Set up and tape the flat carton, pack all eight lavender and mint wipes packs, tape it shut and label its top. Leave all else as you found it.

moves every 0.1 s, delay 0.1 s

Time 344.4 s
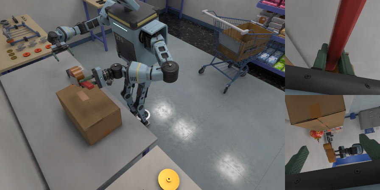C547 R349699534559542430576501565110e363688633 L411669431409511460475409532022e536657438

hold
L500500498501500501500
hold
hold
hold
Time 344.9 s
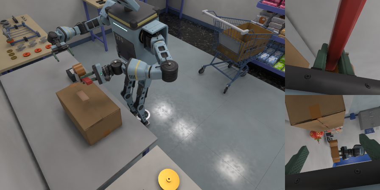C547 R350699533559542431576500565110e362688633 L410670435408514463473409532022e536657438

R527503491499500502500 L497495500498499499500
R553506483498500505500 L494492501495498498500
R564507480497500506500 L493490503494497497500e486490497
R564506481496500505500 L494490503494497497500
R564506481496500505500 L494489503494497497500
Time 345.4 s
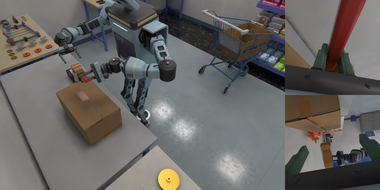C547 R371702526556544429576508565110e366692637 L408667435410515459468414539022e531653437

R563507480497500505500 L494491502494497497500
R563506480497500505500 L493490503494497497500
R561507480496500506500 L492490504494497496500
R549512480495500512500 L489489509493498495500
R534518479493500518500 L485490515491499494500
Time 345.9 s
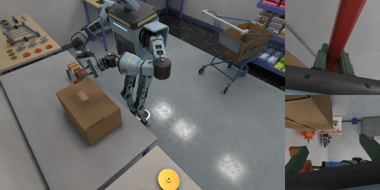C547 R405706515550545426574521563110e368699629 L404662437414517452458423548022e522649436

R519523478491500523500 L481490521489499492500
R508527478491500527500 L478490525488500490500
R503527479492500530500e510514480 L475492529488501490500
R502524480494499531500 L474495531489500491500
R501521481497499531500 L473498532490500492500e452482514
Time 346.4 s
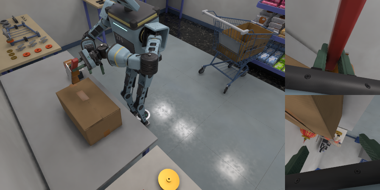C547 R413719503527552419553562558110e374708617 L392658450418520447445445563022e499641439

R500519482499499531500 L471499533491500492500e453483517
R500518483500498530500 L471500534491500492500
R500517484500498528500 L470502535492501492500
R500515486500499520500 L467509538491501492500
R499514488500500513500 L464516542490500492500
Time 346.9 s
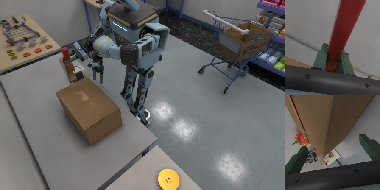C547 R413730492498558418509581557110e379713605 L374659470422524442437470572022e473634452

R497514491500500507500 L462522545490500491500e446501543
R497513493 L461524546490501490500
R498512493e501500497 L460524547489501490500
R498512493 L463526544490500491500
R498511495 L475534531493500494500
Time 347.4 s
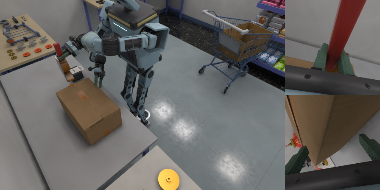C547 R412736488494557418503582557110e381714602 L354671493426525437434495575022e446638479

R500511498 L488544514496501497500
R501509499 L498550501
R501508499 L503551496
R500506500 L506537495
L506519495
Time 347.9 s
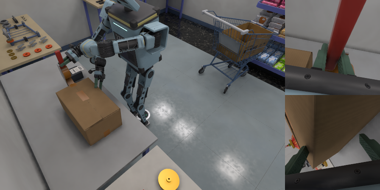C547 R412740487494556417503583556110e383716602 L350697498427524436435502576022e442653484

R500506501 L504506495
hold
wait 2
L500499499500500500500
hold
L506498493
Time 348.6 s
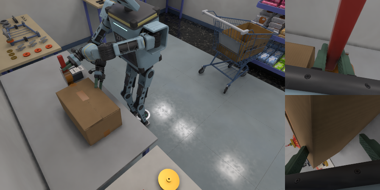C547 R412740487494555417503583555110e383716603 L351699497427525436435503576022e443654483

L514498484500499499500e508491485
L513498485
L507499491
hold
hold
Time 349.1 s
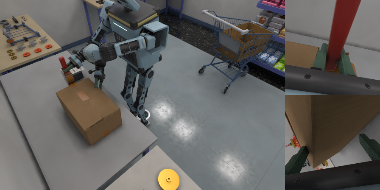C547 R412740487494555417503583555110e383716603 L355698493427525437435500576023e445652478

L503490495497500498500
L505480494498500499500
L505473493499499500500
L506473492500499501500
L512473486504499504500
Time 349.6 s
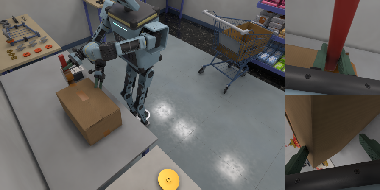C547 R412740487495555417503583555110e383716603 L357690491426525438435497576023e448646474

L517475479509499508500
L520484475511499510500
L521493474511499511500
L522500474511499511500e527505472
L522503474511499510500
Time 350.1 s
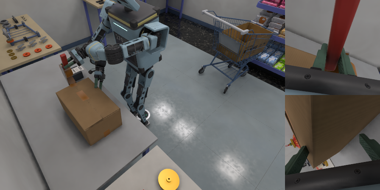C547 R412740487494555417503583555110e383716603 L366682481421523443439467572023e462646458

L522506474512499510500
L522508474512499510500
L522512474512499510500
L523514474512499510500
L526515470511499509500e538515483
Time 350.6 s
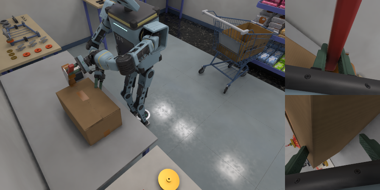C547 R412740487494555417503583555110e383716603 L377686468416519449450436559023e480656445

L529516466510499508500e543513484
L531518463509499508500e546514486
L531521464509499507500e546514489
L531520464508500505500e546510492
L531517465506500504500
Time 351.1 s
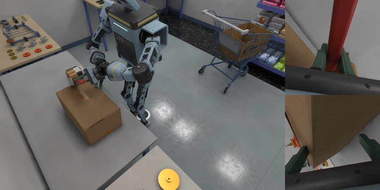C547 R412740487494555417503583555110e383716603 L392694450413513452465416542023e505664438

L532516465505500503500
L529515467505499502500
L518511479502499500500
L506506492
L500503499498500497500
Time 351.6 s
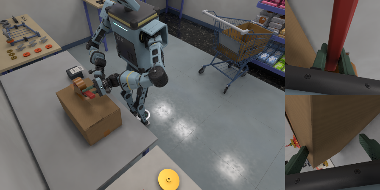C547 R412740487494555417503583555110e383716603 L405700435412510453473409532023e522667437

hold
L502504497
L514506484499500499500e515496500
L527508469501500500500e530494502
L533509461501499500500
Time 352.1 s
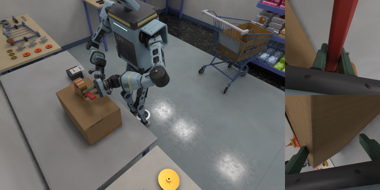C547 R412740487495555417503583555110e383716603 L409701430412509454475408531023e529666438

L534508461501499500500
L533509462501499500500
L532509462501499500500
L532509462501499500500
L533509461501499500500e519494506
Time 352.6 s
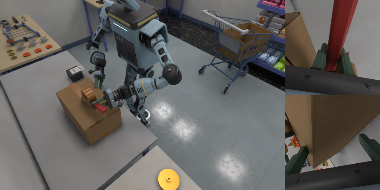C547 R412740487494555417503583555110e383716603 L427704410412507454479405525023e545665442

L533508461501499500500
L533508461501499500500
L533509461502499501500
L533508462501499501500
L532508463501499501500
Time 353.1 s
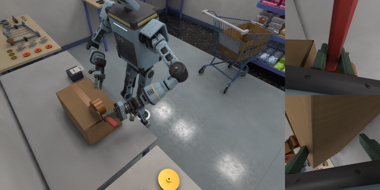C547 R412740487494555417503583555110e383716603 L447709387411505454485403518023e552664444

L530510464502499502500
L527511467503500502500
L525511469504500502500
L526511468504499503500
L524512471503499503500
